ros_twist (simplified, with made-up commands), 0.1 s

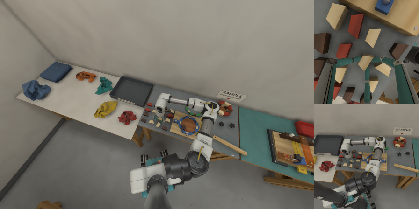R 455 -124 24, 0 0 -100, -81 59 0, 32, tips 0 -26 199, 17 13 198, -17 13 198. Base. Camera 54 -21 1044, 49 -9 -87, -19 -98 0

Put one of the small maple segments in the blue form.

twist: {linear: {x: 0.000, y: 0.001, z: 0.059}, angular: {x: 0.00, y: 0.00, z: 0.00}}
gripper: {position: 0.013}
thumb: {thumb_x: 0.000, thumb_y: 0.000, thumb_z: 0.000}
index: {index_x: -0.037, index_y: -0.008, index_z: -0.005}
middle: {middle_x: 0.035, middle_y: -0.010, middle_z: -0.005}
cmd_vel: {linear: {x: 0.000, y: 0.000}, angular: {z: 0.00}}
